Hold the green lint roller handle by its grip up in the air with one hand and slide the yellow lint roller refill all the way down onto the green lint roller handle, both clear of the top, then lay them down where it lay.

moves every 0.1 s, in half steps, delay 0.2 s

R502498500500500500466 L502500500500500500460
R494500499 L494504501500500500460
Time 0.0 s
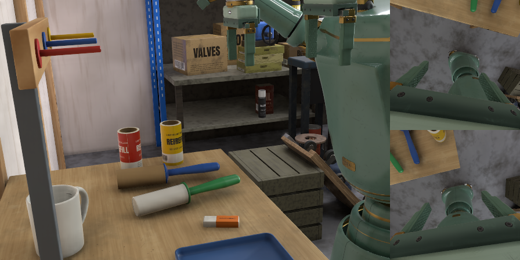C517 R524542519500600500476500597110e526494591 L559535460500600500477500597110e589507401

R485502494 L480510499500500502460
R466504488500500502500 L457524498499496506473
R447506481499500506500 L433538496497494512500
R436508476498500508500 L415548494494490517500
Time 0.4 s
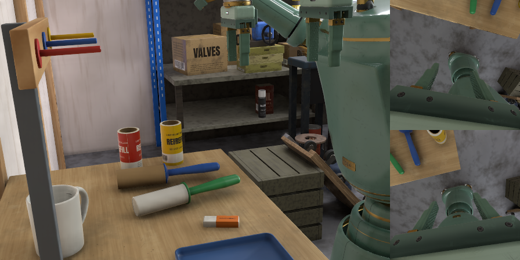C517 R521542518500600500476500597076e525494590 L554538460498600499475500597050e587508401

R430510475498500510500 L407550494493488521500
R428512475497500512500 L405552494492488523500
R428516475497500512500 L405554494492488523500
R430522475497500512500 L407556492492488525500
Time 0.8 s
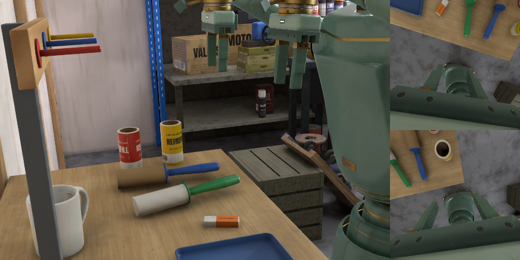C517 R506545513494600498476500597076e524496584 L535549458486599494468502595050e580513403

R430528475497500512500 L412560491494488525500
R436534476497500512500 L416566490494490523500
R441544480496500509500 L421572487493490521500
R450552484496500507500 L431576488494492517500
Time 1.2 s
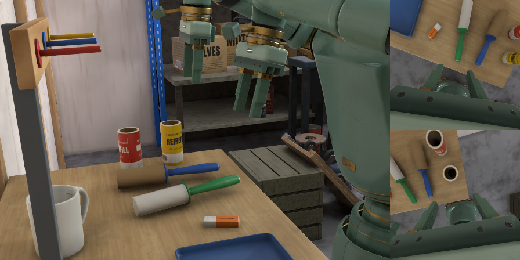C517 R489552507486599497476500597076e522500577 L514564456470594486459501591050e573520405

R462558489 L441576488498496510500e478556505
R476552490 L457566490e485550503
R487536495 L473548492
R496518499 L489524495
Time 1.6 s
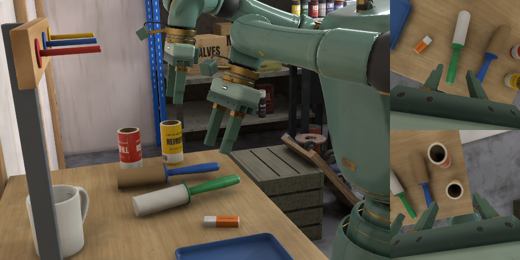C517 R482564504484599496476500597076e518508574 L503579453466592483457500590050e568530407

R502506500 L498508500
hold
hold
hold
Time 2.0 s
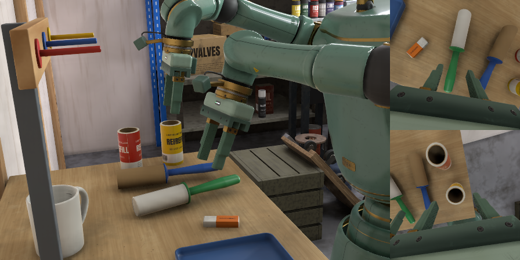C517 R482565504483599496476500597076e518509574 L502582453465592483457500590050e568532407

hold
hold
R502498500 L502498500
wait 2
R502508500 L495504497
R501522502 L486512490
R498544501 L475528486
R494560501501502502500 L467540482501502502500
R494564501 L471546483
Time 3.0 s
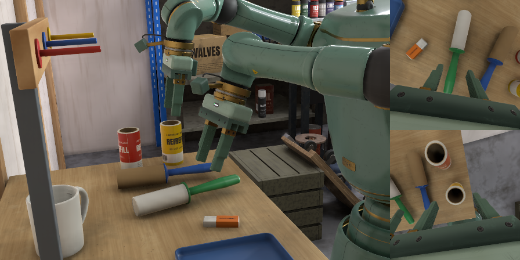C517 R482569504483599496476500597076e517512574 L500584452465592483457500590050e567534408

R494556499 L479544487
R492544498 L485536494
R494534499 L488526497
R498522500 L493518496
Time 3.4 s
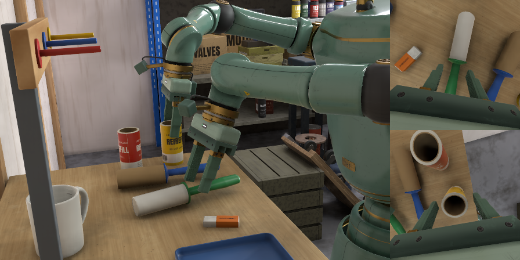C517 R480583504483598497477499597076e515519573 L494594448464592484458499591050e566539408

R500512500 L497510497
hold
hold
hold
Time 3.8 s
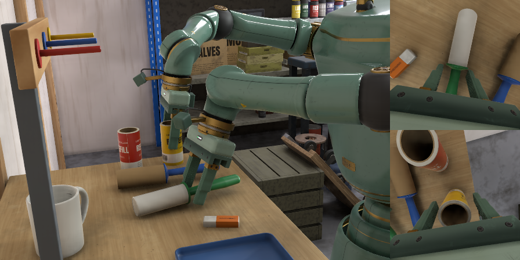C517 R479586504483598497476499597076e514521573 L492597448464592484458499591050e566541409

R500498500498500500460 L502498500500500500460
R500498500498500500460 L502498500500500500460
R502498500500500500460 L502498500500500500460
R502500500502500500490 L500498500500500500480
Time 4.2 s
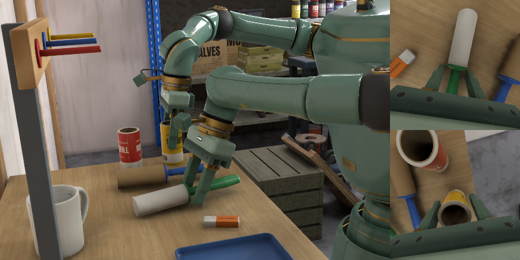C517 R479586504483598496476500597049e514521573 L493597448464592484458499591020e566541409

R502498500500500500490
R502498500500500500490
hold
hold
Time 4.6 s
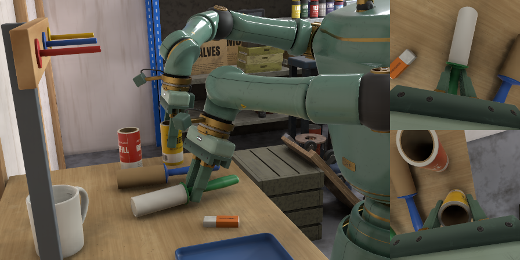C517 R479586504483598496476500597049e514521573 L492597448464592484458499591020e566541409

hold
hold
R501494502 L502492500
R501484502 L504478501
R502464500 L505452503
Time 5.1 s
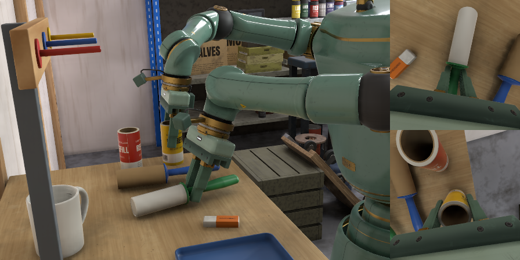C517 R479586504483598496476500597049e514521573 L492597448464592484458499591020e566540409

R504444501 L507426504498504501500
R506434499497500497500 L509420504496512507500
R507434498487500493500 L507436506495520513500
R507442498482500490500 L503454505494526517500
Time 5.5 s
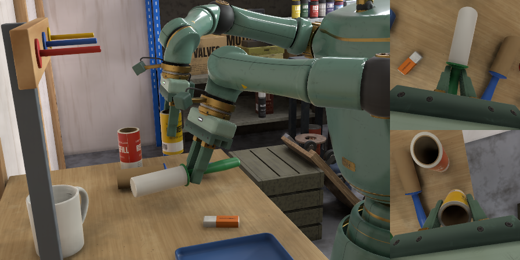C517 R480576504483598495476501597049e516515574 L493583448461591484461500592020e567533407

R507452498478500489500 L499462504493530519500
R507460498478500489500 L501464504493530519500
R507462498476500488500 L502466507493530519500
R506460499476500488500 L502466509491530520500
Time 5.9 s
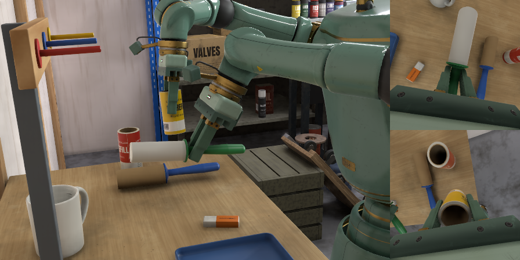C517 R481565503491598481477517596049e516514580 L494575449447584490482500598020e573531403

R506460501476500488500 L502466509491528520500
R505460503477500486500 L505466512493528519500
R505460503477500486500 L507468514493530519500
R505460505478500489500 L508470516493530519500
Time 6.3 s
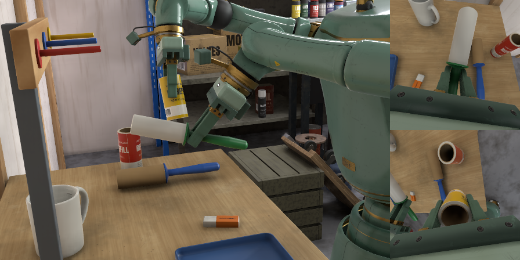C517 R482557503500593464480536591049e515515587 L494568451434575498503505600020e579531399

R504460507478500489500 L510472519493530519500
R504460507476500488500 L511474523493530519500
R504460509477500486500 L512476526493530521500
R504460509477498486500 L512478526493530521500
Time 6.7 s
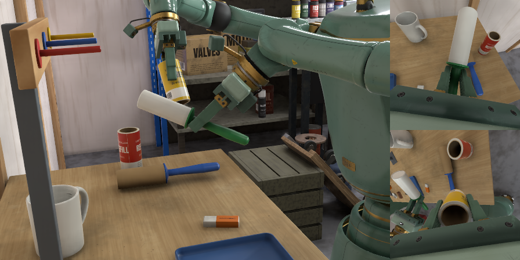C517 R483547505509584447485554583049e515518593 L496561456424564512527514595020e585533396

R504460511476498488500 L514482526493530519500
R505462512478500489500 L516484528493528519500
R503460513478500489500 L515488530493528519500
R503456515476500488500 L515490532493530519500
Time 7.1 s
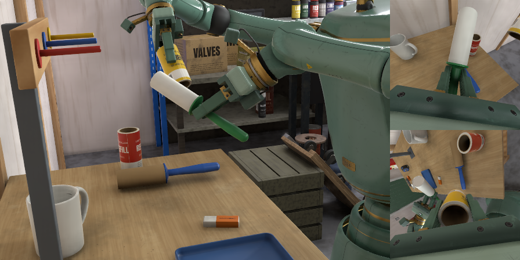C517 R483540507516574435489567574049e515521598 L498558461420555524542522588020e589535394

R502454517477500486500 L517490533493530519500
R506448516482500490500 L519492531493530519500
R513442513491500496500 L521494534493528519500
R518456504496500499500 L519496533494524515500e507492498
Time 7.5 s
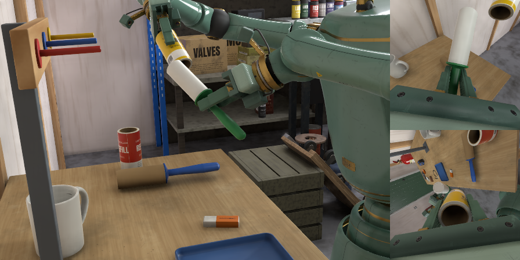C517 R484530510522561424496578562049e515523603 L502556468420546539557534575020e593537393

R516482492 L517498531498516510500e502478500
R511502488 L513498524499508504500
R506504493
L503498503
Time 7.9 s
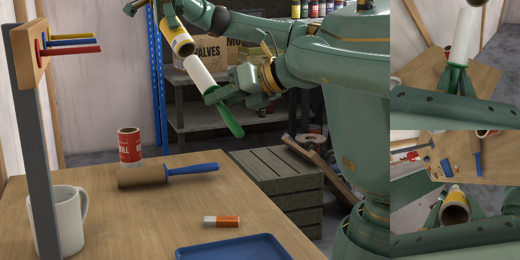C517 R487525509522560423496579561049e516521603 L505556475423541548563540566020e594535392

hold
hold
R503502495
R505508489500498498500
R507512481
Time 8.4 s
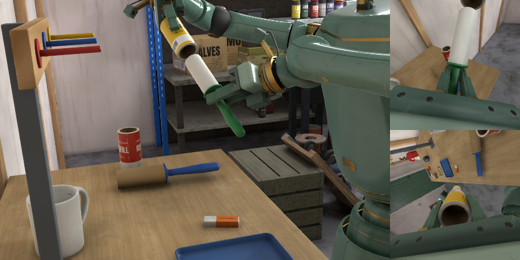C517 R487526509522560423496579561049e516522603 L505556475423541548563540567020e593535392

R508516477
R511514480
R510512484
R510510486
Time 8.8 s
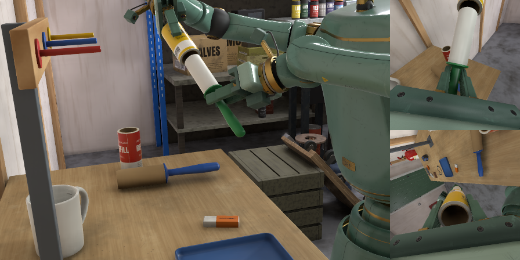C517 R488529504523560423497579561049e515523600 L505556475423541548563540567020e593535392

R510510486
R509508488
R506506493
hold
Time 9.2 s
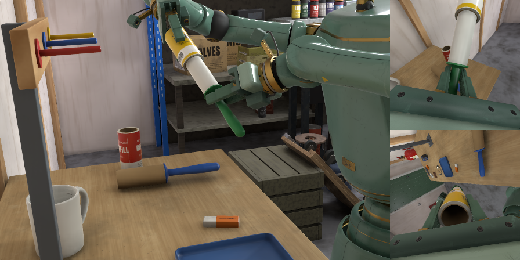C517 R490532501523560423497579561049e514525599 L505556475423541548563540567020e593535392

hold
R502498500
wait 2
R505504495
R510510486
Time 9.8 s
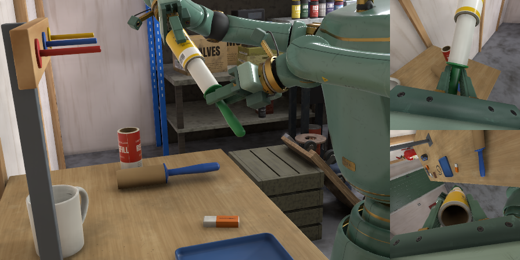C517 R490532501523560423497579561049e514525599 L505556475423541548563540567020e593535392

R517522473
R523530462
R527534457
R527534455
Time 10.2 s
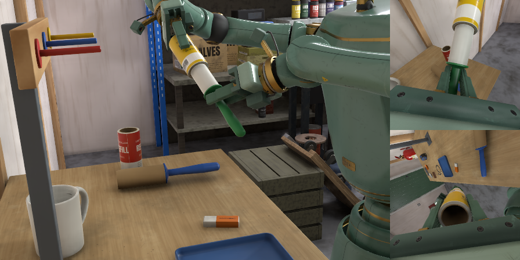C517 R493536496524560423497579561049e513527597 L505556475423541548563540566020e593535392

R523530462
R520522470
R513516479
R510510486
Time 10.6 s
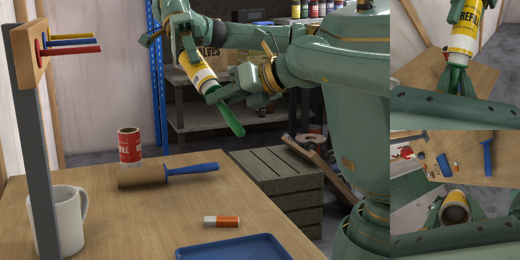C517 R498543487524560423497579561049e512531593 L505556475423541548563540566020e593535392

R508506492
R505504495
R505504495
hold
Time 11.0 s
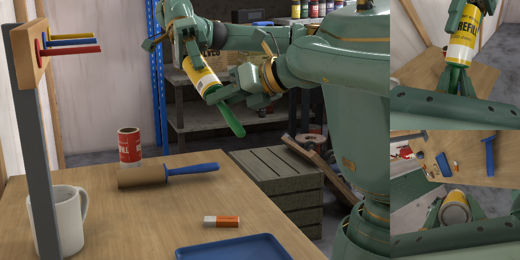C517 R499544485523560423497579561049e512531592 L506556475423541548563540566020e594535392

hold
R505502497502500500527
hold
hold
hold
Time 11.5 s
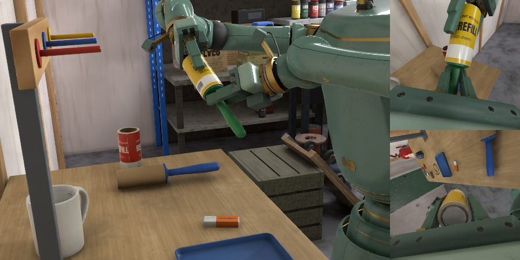C517 R500545485524560424497579561076e512531591 L505556475423541548563540567020e594535392

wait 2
R499494506
R495488513
R487478528
R478466542
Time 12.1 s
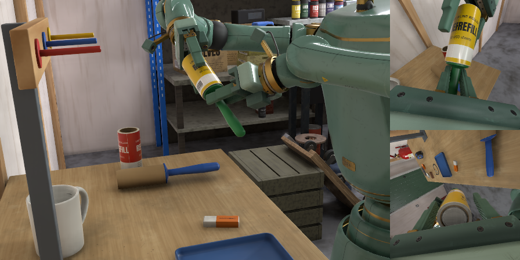C517 R499544486523560424497579561076e512531592 L505556475423541548563540567020e593535392

R471456553 L499498496502498500500
R470452559 L494496484502494499500
R470452559 L490496475505486497500
R470454555 L486494472508476494500
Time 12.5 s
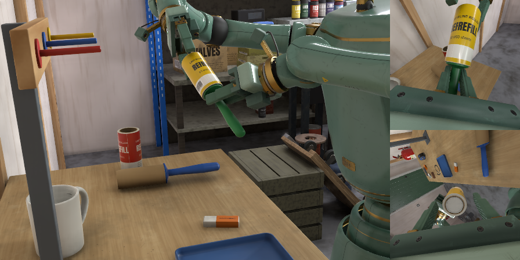C517 R493536496523560424497579561076e513527597 L505556473422541547562539568020e594535392

R475460545 L486496472511468490500
R484474533 L486498472511466488500
R491484519 L487500470511466488500
L487500470511466488500
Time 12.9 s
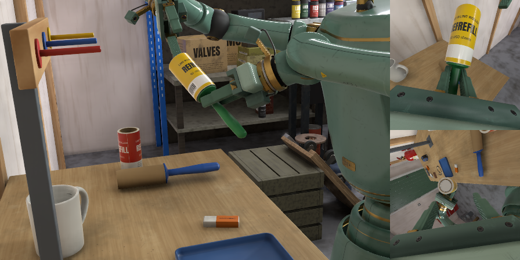C517 R487528506523560424497579561076e515523600 L501555467416544533548530582020e592535393

L489502471511464488500
R502500500498500500500 L488504472511464488500
L490506473511466490500
L490508473511466490500
